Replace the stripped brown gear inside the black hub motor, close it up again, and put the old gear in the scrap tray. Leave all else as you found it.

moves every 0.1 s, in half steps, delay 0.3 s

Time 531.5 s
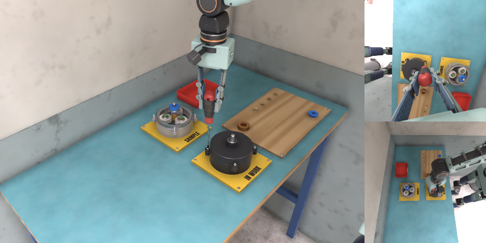C537 R519623429501600500418500557031e586523382

R498506502498616500500
R496506500500616500500
R498506500500616500500
R500506502500614502500
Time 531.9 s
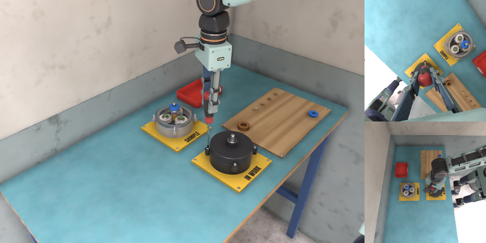C537 R519623430500600500487501599031e583525377

R500506502500616502500e484510474
R500506500500616502500
R498506500500616500500
R498506500500608502500
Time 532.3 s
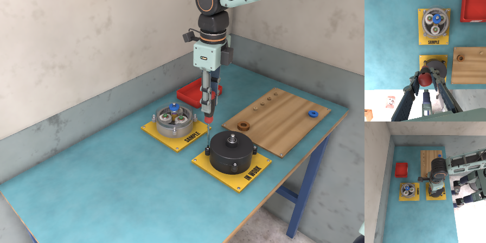C537 R519623430500600500567500575031e580527373

R498506500500570502500e488508480
R498506500500528502500
hold
hold
